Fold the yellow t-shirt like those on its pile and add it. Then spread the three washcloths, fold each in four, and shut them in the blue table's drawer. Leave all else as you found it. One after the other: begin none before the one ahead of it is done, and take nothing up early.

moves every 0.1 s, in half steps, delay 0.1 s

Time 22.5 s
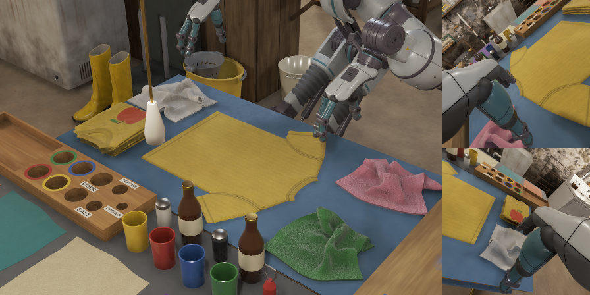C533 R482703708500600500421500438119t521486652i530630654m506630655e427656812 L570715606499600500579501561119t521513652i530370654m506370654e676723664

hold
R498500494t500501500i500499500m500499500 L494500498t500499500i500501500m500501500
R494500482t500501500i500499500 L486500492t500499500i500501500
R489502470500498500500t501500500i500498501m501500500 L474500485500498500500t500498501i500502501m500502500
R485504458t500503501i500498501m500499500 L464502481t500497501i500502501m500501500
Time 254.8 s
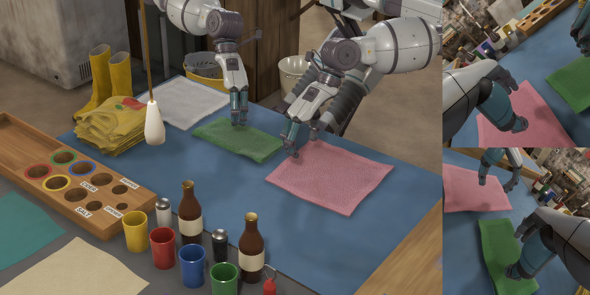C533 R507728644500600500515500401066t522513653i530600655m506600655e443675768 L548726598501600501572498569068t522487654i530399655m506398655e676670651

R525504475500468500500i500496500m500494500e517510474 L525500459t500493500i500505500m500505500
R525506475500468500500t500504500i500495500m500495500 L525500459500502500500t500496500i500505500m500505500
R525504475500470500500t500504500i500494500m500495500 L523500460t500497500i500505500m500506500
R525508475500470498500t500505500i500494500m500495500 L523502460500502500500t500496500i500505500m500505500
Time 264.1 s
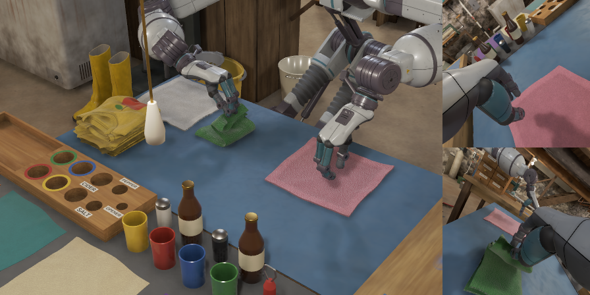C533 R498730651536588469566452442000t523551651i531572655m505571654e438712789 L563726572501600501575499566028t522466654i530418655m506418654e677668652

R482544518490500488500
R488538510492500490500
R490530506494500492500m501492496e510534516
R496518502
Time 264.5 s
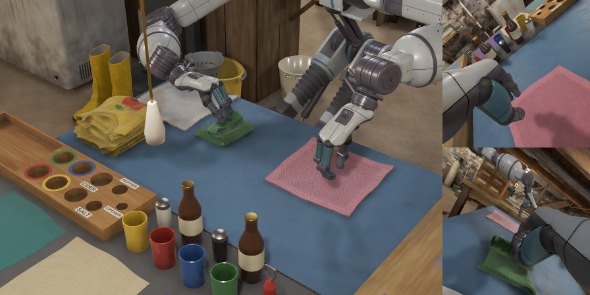C533 R495738653543583463562444446000t523551651i531572655m505571654e440723795 L563726572501600501575498566028t522466654i530418655m506418654e677668652

hold
hold
hold
hold
hold
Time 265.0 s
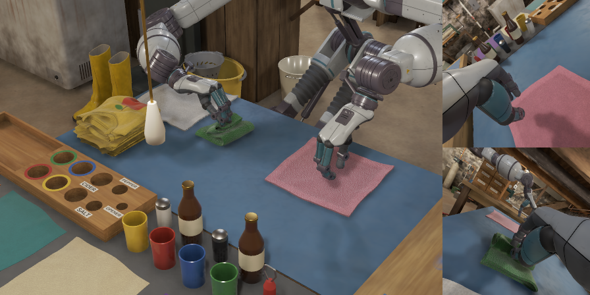C533 R495739653543582463562443446000t523551651i531572655m506571654e440724795 L563726572501600501575498566028t522466654i530418655m506418654e677668652

R502500500
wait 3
Rt501518493i498483493m501492497
Rt500509497i498489496m501495498
Rt499495501i499498499m500501500
Rt499491502i500501500m500502500
Rt499491502m500503500
Rt499492501
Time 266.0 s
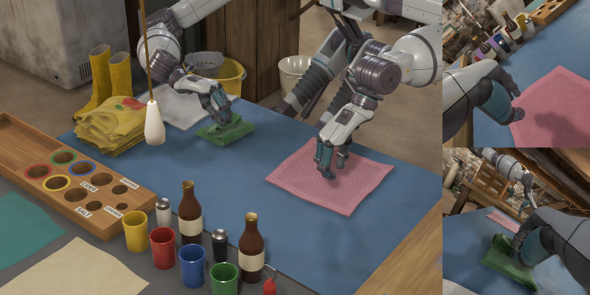C533 R495739653543582463562443446009t521544653i530573655m506573654e440724795 L563726572501600501575498566028t522466654i530418655m506418654e677668652

R500498500t500493501i500503500m500503500
R500496500t500496500i500503500
R500494500t500499500i500503500m500502500
R498492502t500498500i500504500m500504500
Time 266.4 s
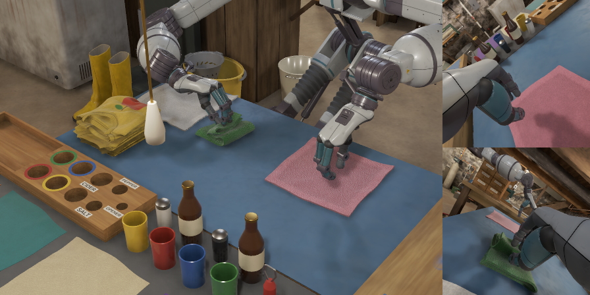C533 R495738653543582463562443446017t521538653i530576655m506576654e440723795 L563726572501600501575498566028t522466654i530418655m506418654e677668652

R496488504
R496484504
R496478502504500506500
R498468498510500514500
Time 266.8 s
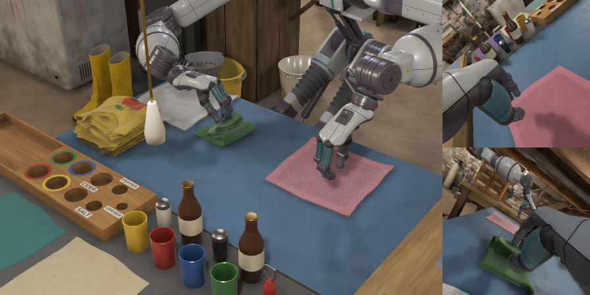C533 R494735654542584464563445445022t521537654i530579655m506579654e439721795 L563726572501600501575498566028t522466654i530418655m506418654e677668652

R502460492518500520500t501503500i500499500e479412472
R506460488522500522500t501506499i500497499m500499500e483400460
R508466486521500524500t500503500i500498500e489400454
R512476484521500524500t500502500i500497500m500496500
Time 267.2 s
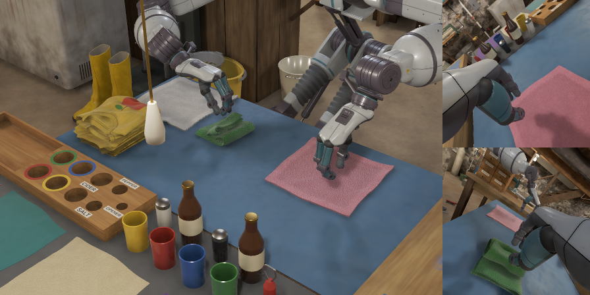C533 R494728653527593476571464439017t522541653i530577654m506579654e436701787 L563726572501600501575498566028t522466654i530418655m506418654e677668652

R510484484518500520500t500507498i500496499m500498499
Rt500501500i500499500m500499500
Rt500501500i500499500
R498500502t500496501i500501501m500499501
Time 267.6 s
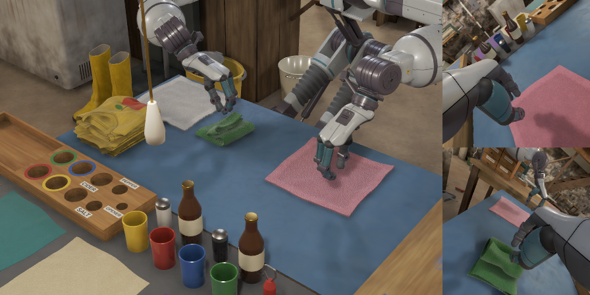C533 R495726651518597484573476437013t521543653i530575654m506577654e436693782 L563726572501600501575498566028t522466654i530418655m506418654e677668652

hold
hold
R514500486506500506500t500501500i500499500m500498500
R527502473512500512500t500504499i500497499m500499499
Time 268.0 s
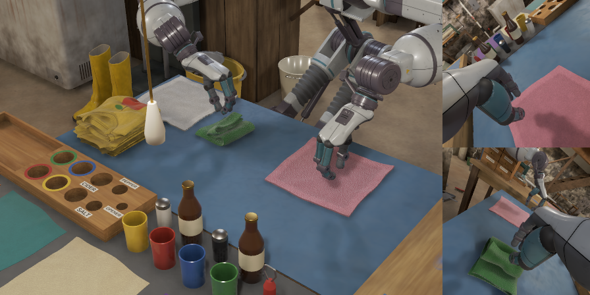C533 R495726651518597484573476436014t521541653i530575655m506576655e436693782 L563726572501600501575498566028t522466654i530418655m506418654e677668652

R539504461516500516500t501512497i500492498m500496499
R541512457520500520500t500502500i500497500m500497500e540446423
R535514465520500522500i500501500m500501500e542444425
R525520475518500522500t500503499i500498499m500499499e537454441
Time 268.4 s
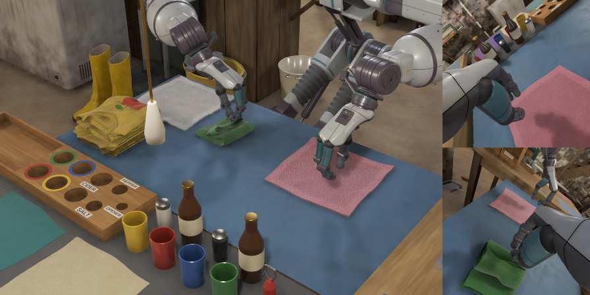C533 R503729643503600498576497435005t522546653i530571654m506573654e445681765 L563726572501600501575498566028t522466654i530418655m506418654e677668652

R514536486512500516500t500500501i500498500m500497500e527482461
R506550492506500508500t500502501i500498501e516506478
R498548502t499501501i500499501m500497501
R494534508t500504500i500496500m500496500
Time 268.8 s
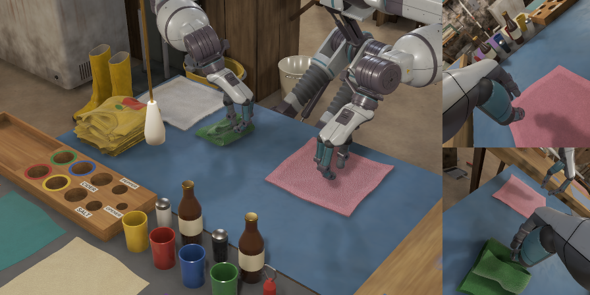C533 R505737641495600505576507435001t522548653i530569655m506570654e449681759 L563726572501600501575498566028t522466654i530418655m506418654e677668652

R494518508500500500500t500505500i500495500m500495500
R498504502i500495500m500495500
Rt500505500i500495500m500495500
Rt500506499i500495499m500494499
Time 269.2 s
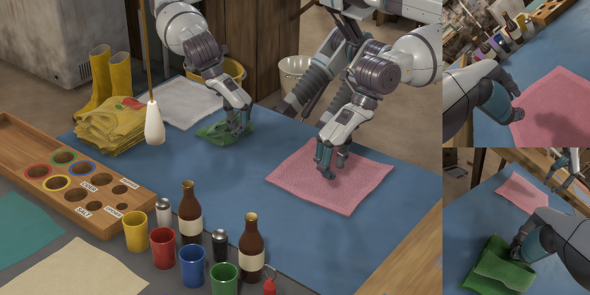C533 R504740642495600505576507435000t521551654i530565655m506565655e449682760 L563726572501600501575498566028t522466654i530418655m506418654e677668652

Rt501511496i500492497m500497498
Rt502522492i499485494m500494497
R500504500t504529487i499480491m501492495
Rt504528488
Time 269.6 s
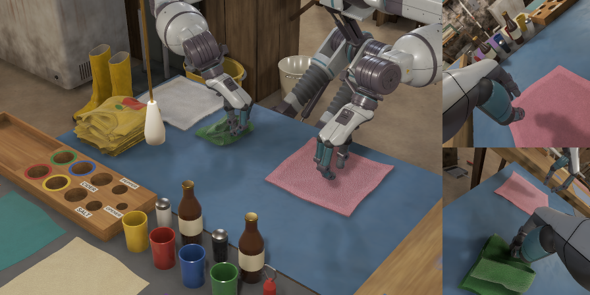C533 R504740642495600505576507435000t520554653i530564655m506561653e449682760 L563726572501600501575498566028t522466654i530418655m506418654e677668652

R500504500
hold
R500504500
R500504500
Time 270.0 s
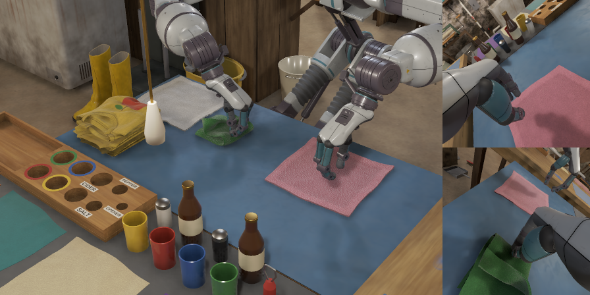C533 R504740642495600505576507435000t518553653i525565655m506561653e449683760 L563726572501600501575498566028t522466654i530418655m506418654e677668652

R498504500
R498504500
R500504500
hold
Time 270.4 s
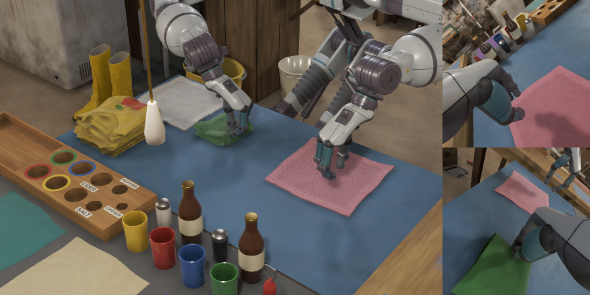C533 R504741642495600504576507435000t519553653i526565655m506561653e449683760 L563726572501600501575498566028t522466654i530418655m506418654e677668652

hold
R500482500t506526489i503480492m500494497
R502464498t505517493i503485494m500497498
R508458494t503502498i503497498m500504500
R518462488498500498500t503493500i503506500m500508501
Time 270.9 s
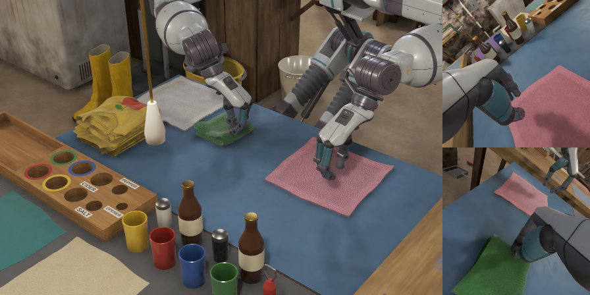C533 R504736642495600504576507435000t519553653i527565655m506561653e449680760 L563726572501600501575498566028t522466654i530418655m506418654e677668652

R535468473t502493500i501509501m500508501e519484476
R553474457496502496500i501504500e531484461
R567480445496502496500e541490453
R573486444496500496500e549496445
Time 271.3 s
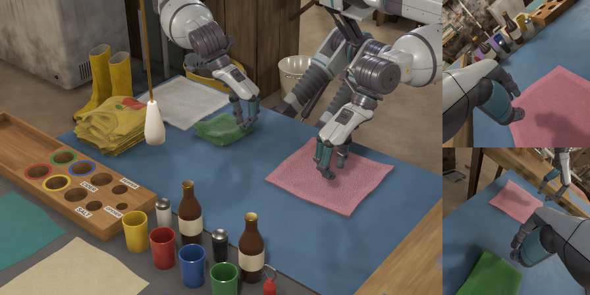C533 R513730635498600503575503434003t521546653i529571655m506570654e455678752 L563726572501600501575498566028t522466654i530418655m506418654e677668652

R573494444496500498500e553502445
R569500446496500498500e553504451
R569510446e559504447
R569518444e565504447
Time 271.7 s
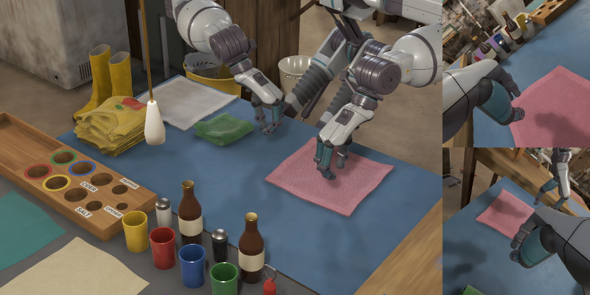C533 R527728625500600501575501434004t521546653i530570655m506570654e464678743 L563726572501600501575498566028t522466654i530418655m506418654e677668652

R567526445
R557532453
R539538469
R522542480
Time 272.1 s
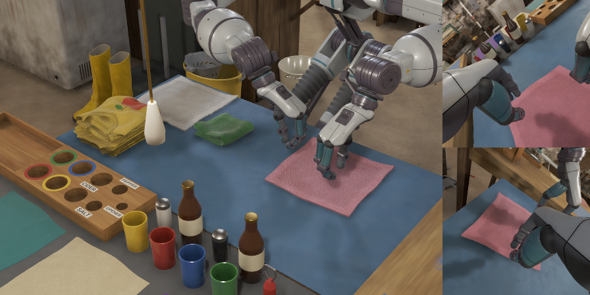C533 R543734612500600501575501434004t521546653i530570655m506570654e481682731 L563726572501600501575498566028t522466654i530418655m506418654e677668652

R510542490
R504538496
R500524500e500510500
R500508500e498498502
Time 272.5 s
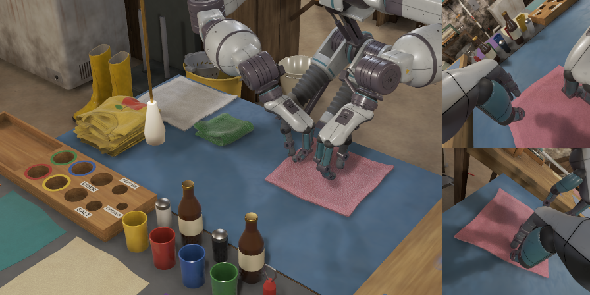C533 R545743611500600501575501434004t521546653i530570655m506570654e483686730 L563726572501600501575498566028t522466654i530418655m506418654e677668652

hold
hold
hold
R500502500
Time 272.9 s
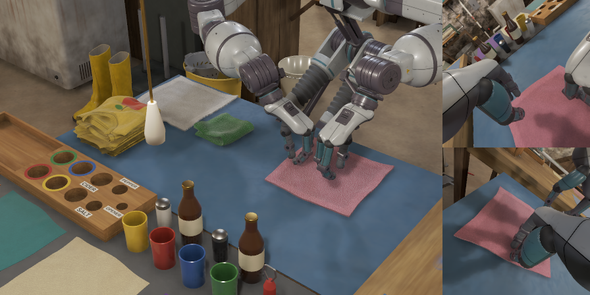C533 R545743611500600500575500434004t521546653i530570655m506570654e483686730 L563726572501600501575498566028t522466654i530418655m506418654e677668652

R500504500
R500506500
R500506500
R500506500
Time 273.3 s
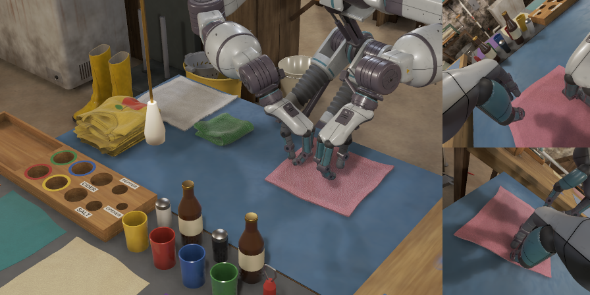C533 R545744611500600500575500434003t521546653i530570655m506570654e483686730 L563726572501600501575498566028t522466654i530418655m506418654e677668652

R500506500t500500501
hold
Rm500501501
Rt500499500
Ri501501500
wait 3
R498506502t501499500
R494506504
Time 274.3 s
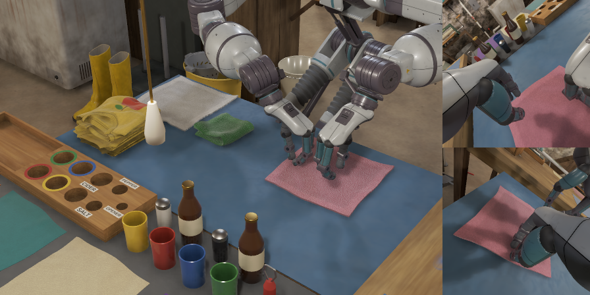C533 R545744611500600500575500434003t521546653i530570654m506570654e483686730 L563726572501600501575498566028t522466654i530418655m506418654e677668652

R490506508m500501500
R484506514m500501500
R480506518t500498501i499500501
R478506520
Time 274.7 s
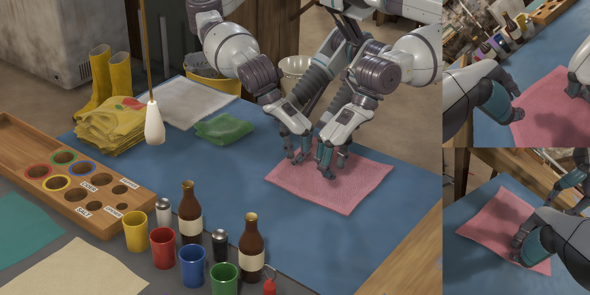C533 R543744613500600500575500434004t522546653i530571655m506571654e480687733 L563726572501600501575499566028t522466654i530418655m506418654e677668652

R478506520i499499500
R476508519
R476508519
R476506519i500499499
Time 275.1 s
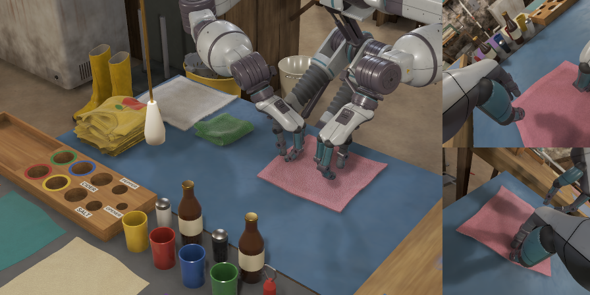C533 R538744616500600500575500434005t522545654i529571655m506571655e474687736 L563726572501600501575499566028t522466654i530418655m506418654e677668652

R476506519t499499500
R478506520i500499500
R478506520m500499500
R478506520i501499500
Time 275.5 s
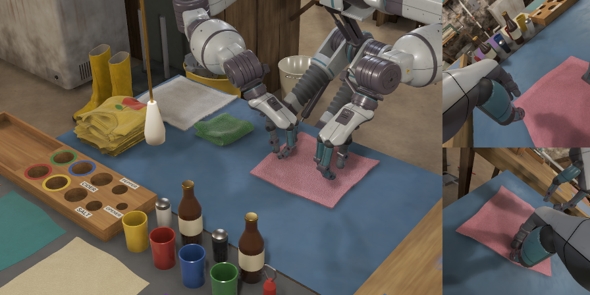C533 R534744620500600500575500434005t521546653i529570654m506571655e471688739 L563726572501600501575499566028t522466654i530418655m506418654e677668652

R476508521
R476508521
R476506519t500499500
R476506519i500499500
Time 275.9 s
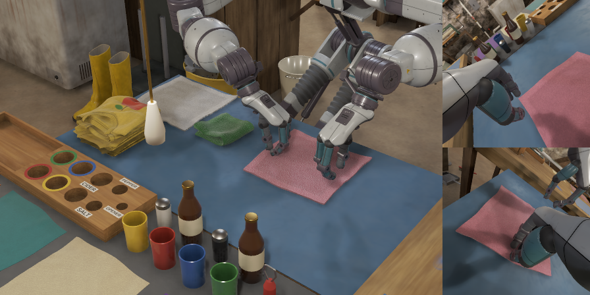C533 R529744624500600500575500434004t521546653i530570655m506570654e465689744 L563726572501600501575499566028t522466654i530418655m506418654e677668652

R478506520
R478506520
R476506519
R478506520t501499500
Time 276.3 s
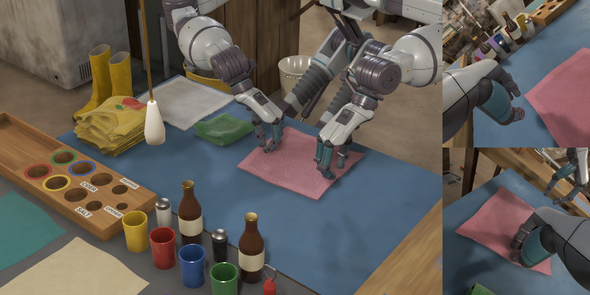C533 R525744628500600500575500434004t521545653i530570655m506570654e461689748 L563726572501600501575499566028t522466654i530418655m506418654e677668652

R480506518
R484506512i499500499
R488506508t500500501
hold
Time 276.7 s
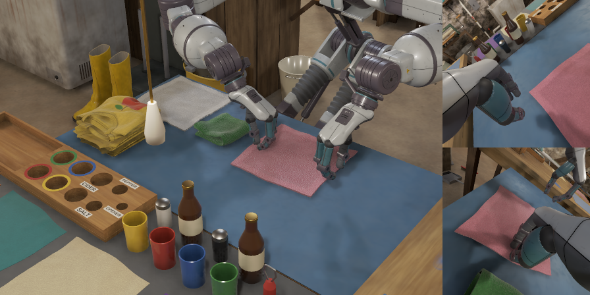C533 R521744631500600500575500434004t522545653i530569654m506570654e458690751 L563726572501600501575499566028t522466654i530418655m506418654e677668652

hold
R498506502
Ri500500501
R498500500t500498500i500501501m500501501
R498484500500502500500 L496502500
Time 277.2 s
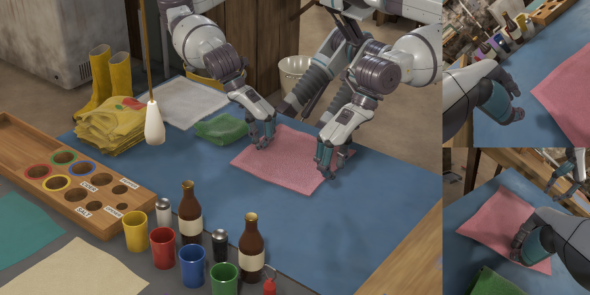C533 R521744632500600500575500434003t522547654i529570654m506570654e458690751 L563726572501600501575498566028t522466654i530418655m506418654e677668652

R498470498500506500500t500497500i501502500m499502500 L494502502t500499500i500501500
R496462496500512500500m500501500 L492504502
R496468496500518500500e492466504 L492504502
R494476492500524500500i500501500m500501500 L492504502498500502500
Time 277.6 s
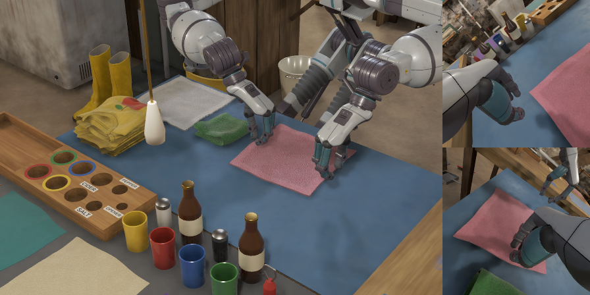C533 R520738631500600500571500430008t521544654i530572655m505572655e456685752 L562727572501600501575498566027t522466654i530418655m506418654e676670651

R492480490500528500500t500499500i500501500 L492504504m500501501
R490484488500530500500 L492506504
R488484486500530500500t500499500i500501500m500502500 L492506504498498502500m500501500
R488488486500530500500 L492504502
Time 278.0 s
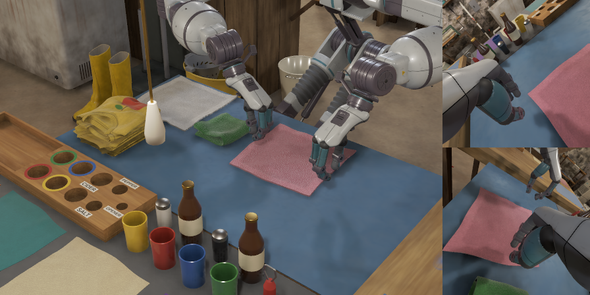C533 R518734629500600501555501416009t521543654i530573655m505573655e455679752 L560728573500600500575500566027t522466654i530419655m506419655e676670651

R488488484498530500500t500499500i500502500e498468502 L492504502t500499500i500501500
R486490484498530500500 L492504504498500502500
R486494482500530500500t500498500i500502500m500501500 L492504504
R488494482500530500500 L492504504
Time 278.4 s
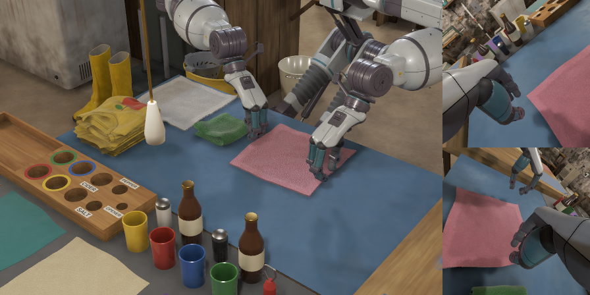C533 R515732625500600501534500406012t521542654i530574655m505574655e456673751 L558728573499600499575502566025t522465654i530419655m506419654e675671651

R488496484498530502500t500498500i500501500m500502500 L492506504m500501500
R488500484498530502500e506500494 L490506504500498502500
R488500484498530500500t500498500i500502500e508516490 L488506504
R486502484500530500500e510510488 L488506504
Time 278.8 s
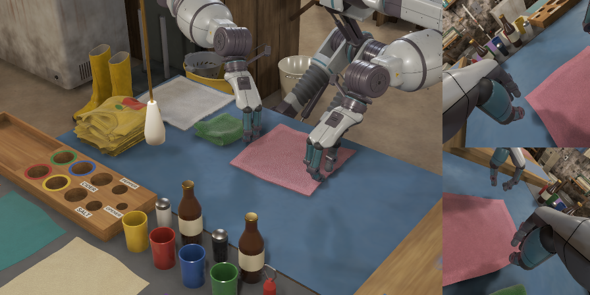C533 R513731622500600500515500401015t521540654i530576655m505576655e457671750 L556729574498600499574502567025t522465654i530419655m506420654e675672651

R484502482498530502500m500502500 L486506504
R486504480498530502500 L486506504
R488504480498530502500t501499500i500501500 L486506504
R488506482500530502500 L486506506498498500500
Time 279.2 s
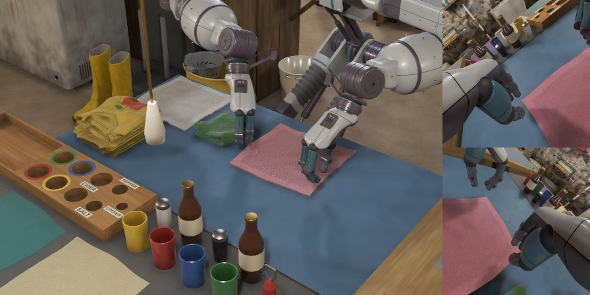C533 R510732617500600499489499401018t521539654i530577655m505578655e461672747 L553731575498600499574502567025t522465654i530419655m506420654e673676649

R486508482500530502500t500498500i500502500m500501500 L486508506
R488510482498530502500e522516478 L488510506
R490512486498530502500m500502500e518530484 L488512506
R490514488498530502500t500499500i500501500 L490514504
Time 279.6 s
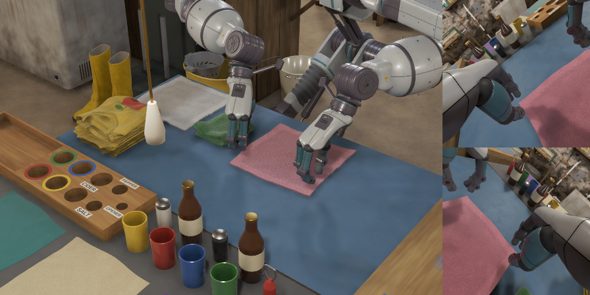C533 R507733613499600499467499406022t521537654i530579655m505579655e465675743 L550733576498600498573503568025t522465654i530419655m506420654e672678649

R492518490498528502500 L492518504
R494526492500520502500 L496524504
R496534496500512500500 L496530504
R498538498500508500500 L498532502
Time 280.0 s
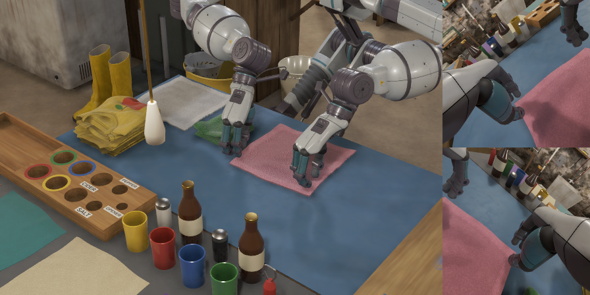C533 R506738611498600499451498413023t521536654i530580655m505580655e469678740 L549737577498600498574503568025t522465654i530419655m506420654e671680648

R498532498e504528500 L498528500
R500516498e504520498
R500504500
hold
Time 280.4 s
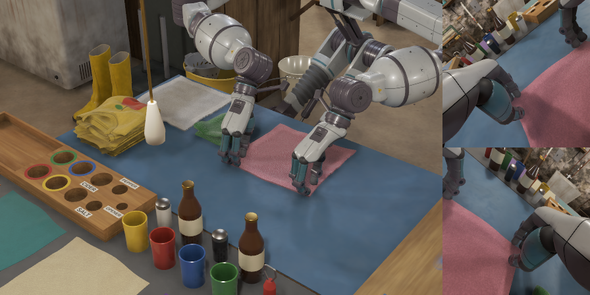C533 R505743611498600498449498414023t521536654i530580655m505580655e469682739 L548742577498600498573503568025t522465654i530420655m506420654e670681648

hold
L500502500
R504504500 L500504502
R506506502 L498506502
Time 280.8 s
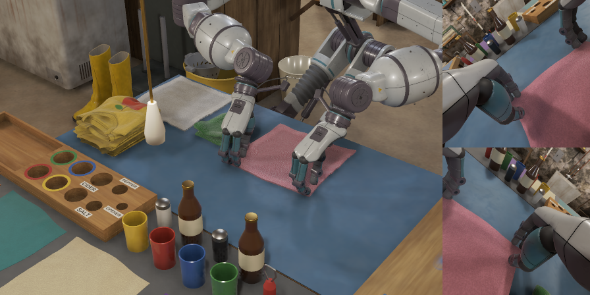C533 R506743611498600498449498414023t521536654i530580655m505580655e469682739 L548742577498600498573503568025t522465654i530420655m506420654e671681648

R504508502 L498508500
R500508500 L500508500t500500499
R500508498 L500508500
R500508498t500499500m501500499
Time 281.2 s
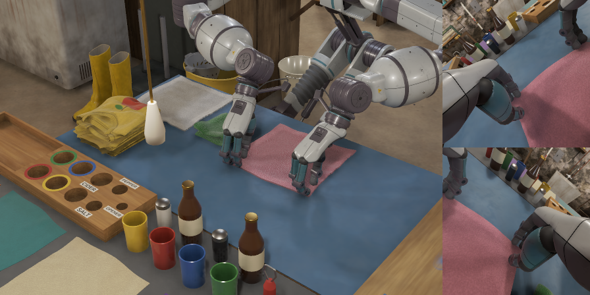C533 R506744611498600498449498414023t521537653i530580655m505580655e470683739 L548742577498600498573503568024t521464653i530420655m506420654e670681648

Ri499500500 L498508498
Lt500501500
Rt501498500 Lt500498500i500502500m500501500
Rt501501500i500498500m500498500 L500508500t501492498i500506498m500503499
R500508500t501505499i500497499m500499500 Lt502483496i500512497m500505498
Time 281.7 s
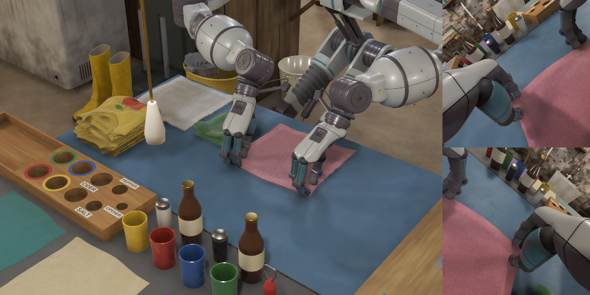C533 R506744611498600498449498414023t521537653i529580655m506580654e470683739 L548742577498600498573503568021t521463652i530422654m506421654e670681648

Rt501513497i500493498m500497499 L502510500t503476492i500516495m500508497
R500508502t502521494i500487496m500495498 L502508500t502481494
Rt503523492i500486495m500493497 Lt501487496i500509497m500505499
R502506502t502517494i500489496m500494498 L502506502t501487496i499510497m500503500
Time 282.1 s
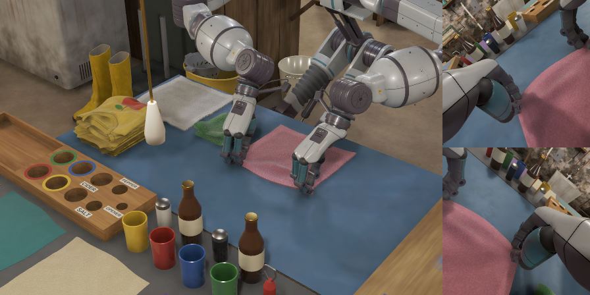C533 R507745612498600498449498414002t522551650i529571652m506576652e469683739 L548743578498600498574503568001t523450649i530429652m506428651e671681648

Ri500490497m500496499 L504508502t501486495i499511496m500503500
R502506502m500497500 Lt501486495i499513496m500504500
R502508502t502512495i500488496m500497500 L504508500t501485494i500514495m500504499
Rt502513495m500497500 Lm500504499
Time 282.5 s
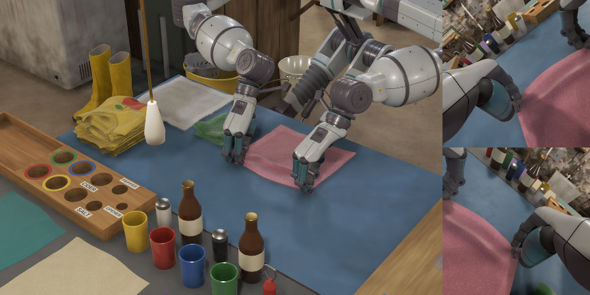C533 R507745612498600498449497414000t522554649i530571653m506571652e469683740 L549743578498600497574504568000t523449650i529429653m506431652e671680648

R502508502i499487496m500497499 L504510502t501484494i500515495m500504499
R502508502m500497499 L504510502
R502508502t502513495i499486495m500496499
Rt502513495 Lt502483493i499516494m500504498
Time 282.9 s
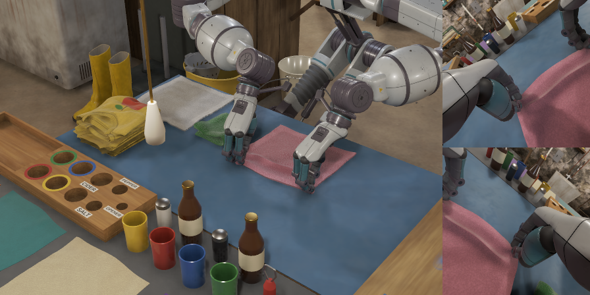C533 R507744612498600498449497414000t522556649i530571653m506570652e469683740 L549743578498600497573504568000t523449650i530429653m506432652e672679649

Rt502513495i500487495
Rm500495498 Lt502482493
Ri499487495
Rt502513495 Lm501504499
Lt502482493
hold
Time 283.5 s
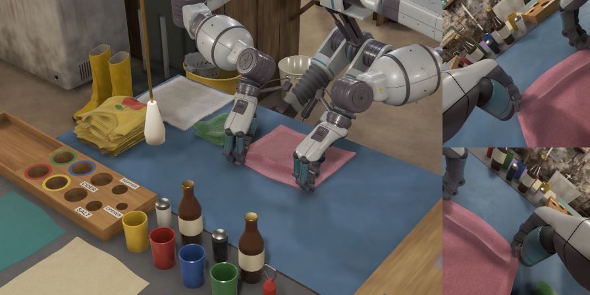C533 R508744613498600498449497414000t522557649i529569653m506570653e469683740 L549743579497600497574504568000t522449651i529429654m506433652e672679649

Rt502514494i500486495m501494498 Li500517494m500504498
R498504500500500502500 L504506500
R500490502498502504500 L506492500500498500500m500505498
R504476506496502504500t502515494 L506478504498498502500t502481492
R508462510494500506500 L508464510494500506500
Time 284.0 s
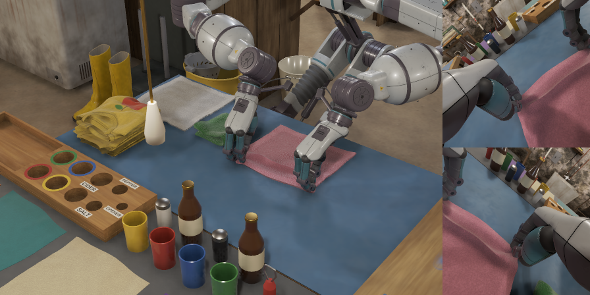C533 R508742613497600496448495415000t522556649i530568653m506569653e468682740 L550741579497600497573504568000t522449651i529430654m506434652e673676649

R510458514494500508500i499486495 L512458514492500506500i500517493
R516458518494500508500m500494498e490472508 L516458518492500506500
R518462520492500508500i499485494e488472510 L518462518492498508500t502480492
R520466522492500508500t502516493e490474508 L520466520492500508500
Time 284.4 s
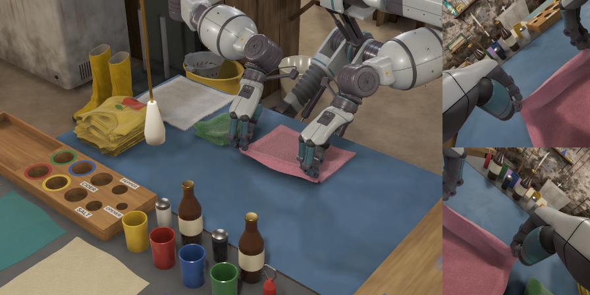C533 R510733616491599490449487415000t522556650i530568654m506568653e466677742 L552732582492599490572513568000t522449651i531431654m506434652e678663654

R521470524492500508500m500494497 L521468524492500508500
R523472527494500508500 L523472529492500508500m500505498
R523476527494500506500 L523476527494500508500
R520482522496500506500t503516493 L520482522496500506500
